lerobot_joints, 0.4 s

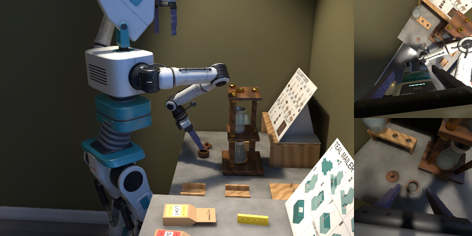R joints 89 17 -129 122 47 -83 -32, 385 -143 796, 44 -25 -86, -50 -87 0, 89. L joints 156 5 -103 67 -26 110 -114, 303 4 1350, 0 0 -100, 0 -100 0, 128. Torso joints 382. Base. Camera -721 -1444 1555, 56 75 -34, 79 -61 -3
{"right_j1.pos": 88.6, "right_j2.pos": 16.9, "right_j3.pos": -129.3, "right_j4.pos": 121.5, "right_j5.pos": 47.3, "right_j6.pos": -83.0, "right_j7.pos": -31.6, "right_grip.pos": 69, "left_j1.pos": 156.1, "left_j2.pos": 5.3, "left_j3.pos": -103.5, "left_j4.pos": 66.7, "left_j5.pos": -26.3, "left_j6.pos": 110.3, "left_j7.pos": -114.5, "left_grip.pos": 100, "t1.pos": 381.5, "forward.pos": 0.0, "left.pos": 0.0, "turn_left.pos": 0.0}

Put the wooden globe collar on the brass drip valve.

{"right_j1.pos": 88.2, "right_j2.pos": 17.1, "right_j3.pos": -129.6, "right_j4.pos": 121.0, "right_j5.pos": 46.7, "right_j6.pos": -82.2, "right_j7.pos": -31.9, "right_grip.pos": 69, "left_j1.pos": 156.1, "left_j2.pos": 5.3, "left_j3.pos": -103.5, "left_j4.pos": 66.7, "left_j5.pos": -26.3, "left_j6.pos": 110.3, "left_j7.pos": -114.5, "left_grip.pos": 100, "t1.pos": 381.5, "forward.pos": -0.1, "left.pos": -0.1, "turn_left.pos": 0.0}
